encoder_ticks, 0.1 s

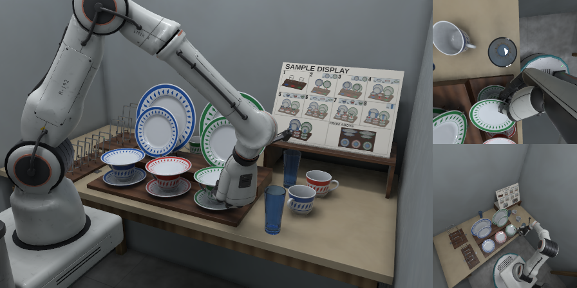R joints 58 21 114 12 71 37, 445 -281 866, 60 68 -41, -32 -26 -91, 0, tips 21 57 176, 35 74 178, 8 77 177, -14 61 80, -32 60 72. Torso joints 454. Base. Camera -470 -672 1367, 85 40 -35, 43 -90 1
2704,2285,3347,2181,2854,2470,0,21,57,176,35,74,178,8,77,177,-14,61,80,-32,60,72,454,0,0,2048

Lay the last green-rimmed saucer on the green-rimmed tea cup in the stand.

2704,2286,3348,2183,2848,2472,0,21,56,176,36,75,178,8,77,177,-15,61,80,-31,59,72,455,0,0,2048
